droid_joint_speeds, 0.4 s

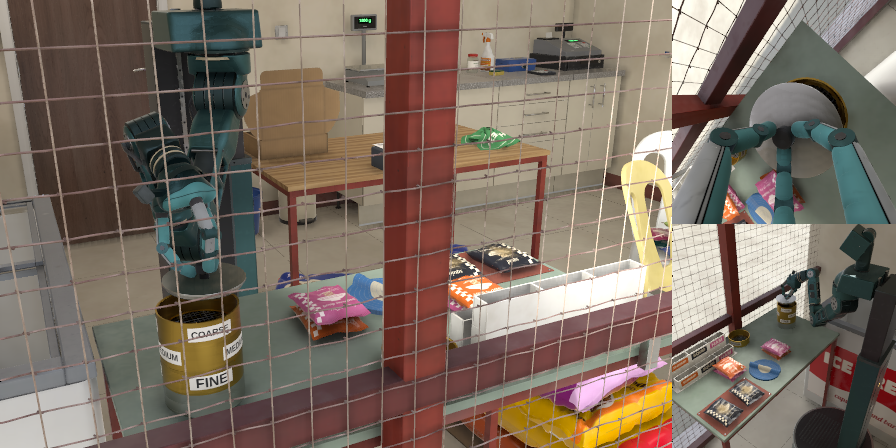R joints 38 40 117 42 -98 163, 542 -208 1046, 42 7 -90, -89 -15 -43, 22, tips 0 -19 152, 16 9 152, -17 10 152. Torso joints 602. Camera 1514 -489 1449, -84 44 -32, 47 88 -1

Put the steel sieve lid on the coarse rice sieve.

[0.01, 0.00, -0.01, 0.00, 0.00, 0.01, 0.96, 0.000, 0.000, 0.000, -0.002, 0.003, 0.000, 0.000, 0.000, 0.000, 0.000]
